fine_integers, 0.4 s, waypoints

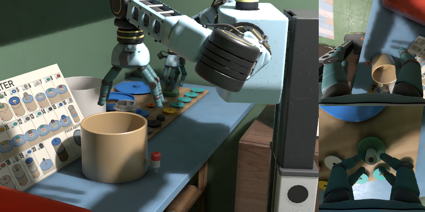R 276 -702 61, 0 0 -100, -57 -82 0, 33, tips 18 -25 131, 19 25 131, -19 25 132, -19 -24 131. L 329 283 297, 0 0 -100, 100 -5 0, 112, tips 18 66 131, 19 -66 131, -19 -66 131, -19 66 131. Base. Camera 182 1366 640, 7 -95 -31, -100 -8 1
27564,-70180,6123,29949,-9466,-36,3349,1826,-2466,13140,1857,2503,13118,-1857,2490,13163,-1857,-2440,13136,32925,28271,29712,-22803,-21610,58,11170,1826,6586,13066,1857,-6622,13103,-1857,-6620,13114,-1857,6588,13124,0,0,0

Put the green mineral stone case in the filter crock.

27597,-70073,6027,29975,-9478,115,2166,1826,-1774,13142,1857,2003,13118,-1857,1890,13163,-1857,-1840,13136,32963,28270,29701,-22804,-21612,59,11170,1825,6588,13063,1857,-6661,13107,-1857,-6591,13125,-1857,6617,13152,-16,20,1
